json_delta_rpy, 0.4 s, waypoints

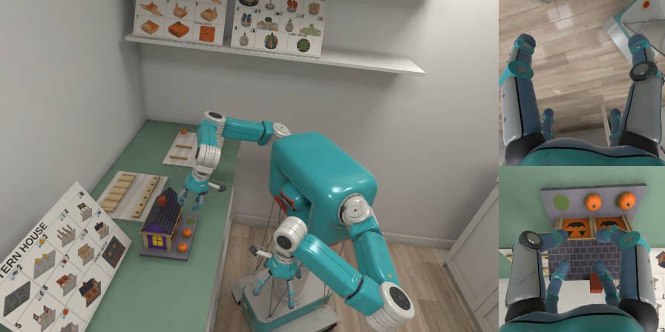R 526 -71 168, 25 -14 -96, 95 24 21, 50, tips 0 -31 123, 32 0 123, 0 32 123, -32 0 123. L 385 327 138, 0 0 -100, 0 -100 0, 126, tips 0 73 123, 73 0 123, 0 -73 123, -73 0 123. Base. Camera 768 744 934, -41 -71 -58, -89 44 10

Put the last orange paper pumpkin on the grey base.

{"right": {"position": {"x": -39.4, "y": -155.2, "z": 2.4}, "rotation": {"roll": 2.3, "pitch": 2.2, "yaw": -18.3}, "grip": 0.40, "thumb": {"thumb_x": 0.0, "thumb_y": -0.2, "thumb_z": 0.1}, "index": {"index_x": -0.6, "index_y": 0.0, "index_z": -0.1}, "middle": {"middle_x": 0.0, "middle_y": 0.1, "middle_z": -0.1}, "ring": {"ring_x": -0.1, "ring_y": 0.0, "ring_z": -0.1}}, "left": {"position": {"x": -0.2, "y": -0.3, "z": -0.1}, "rotation": {"roll": 0.0, "pitch": -0.1, "yaw": 0.0}}}
